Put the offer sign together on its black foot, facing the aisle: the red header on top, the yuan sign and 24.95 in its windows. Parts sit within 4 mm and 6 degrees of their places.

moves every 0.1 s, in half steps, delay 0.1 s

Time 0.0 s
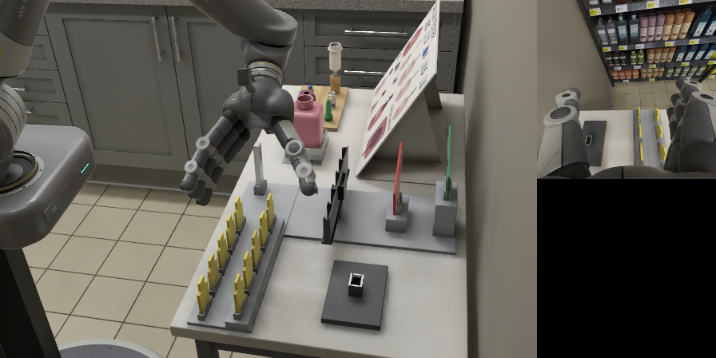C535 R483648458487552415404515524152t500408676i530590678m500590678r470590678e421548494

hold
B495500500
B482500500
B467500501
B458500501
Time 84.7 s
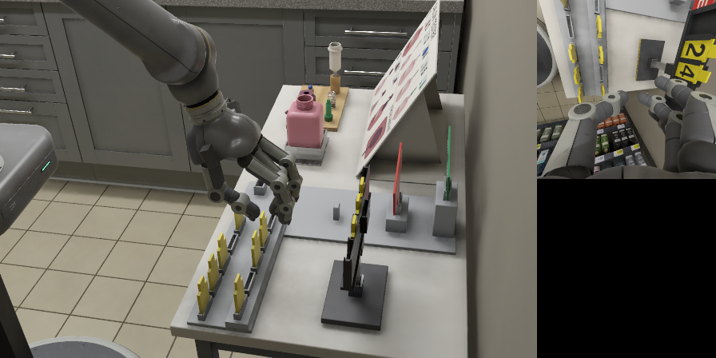C535 R482664463532594491592466478016t500491674i530554678m500530678r470554678e380540479

R412542473499500503500
R417544475
R433550481499500503500
R448554486
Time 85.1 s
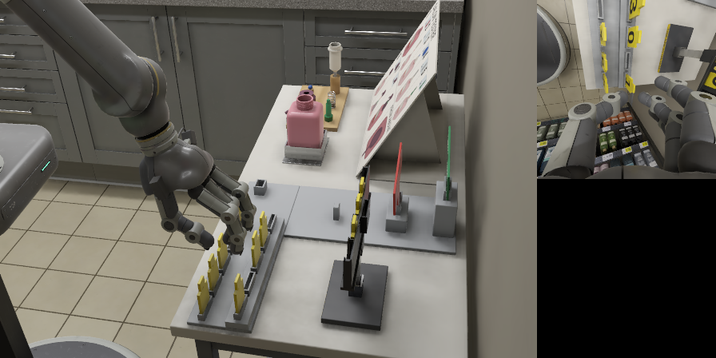C535 R463673457532594490592467479016t500491674i530554678m500530678r470554678e373538481

R470552491498500501500
R488544499
R498524501
R500506500e506502493
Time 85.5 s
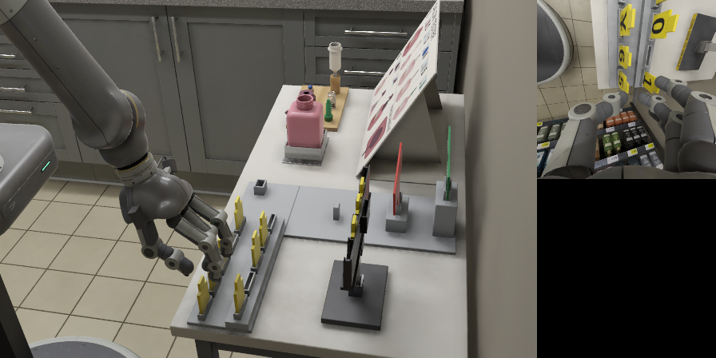C535 R455684455531594490592467479016t500491674i530554678m500530678r470554678e377539478

Re498500496
hold
R501504502
R501522502
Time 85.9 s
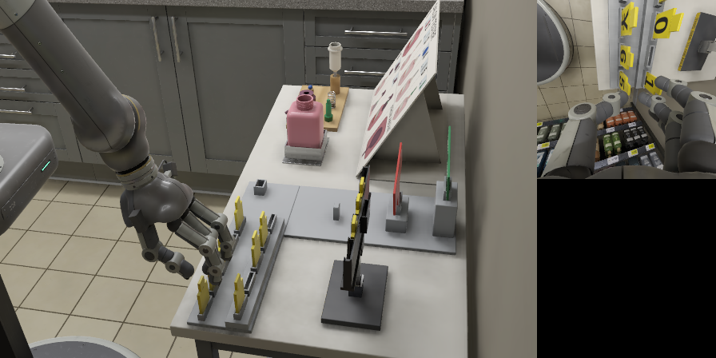C535 R455685455531594489592467479016t500491674i530554678m500530678r470554678e378540477

R500538500
R502538499
R503524501498500501500
R500510500
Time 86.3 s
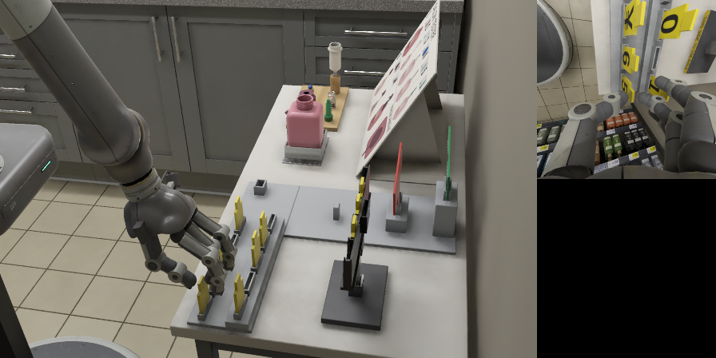C535 R455692455531595490592468479016t500491674i530554678m500530678r470554678e384542476

R500502500
hold
hold
R500500500t500511494m500494502
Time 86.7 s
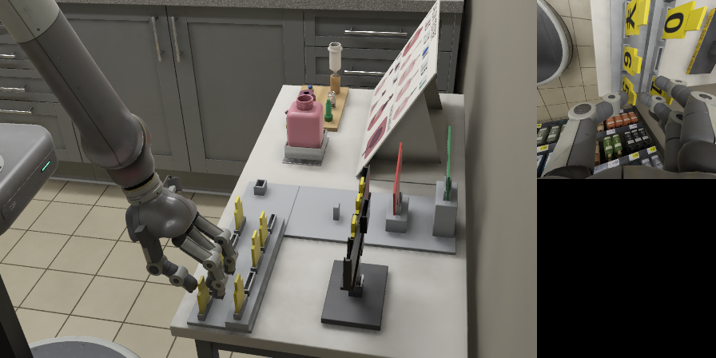C535 R455693455531595489592468479016t500491674i530554678m500530678r470554678e386542476

hold
Rm500493501
Rt500504497m500490499
Rm500490498
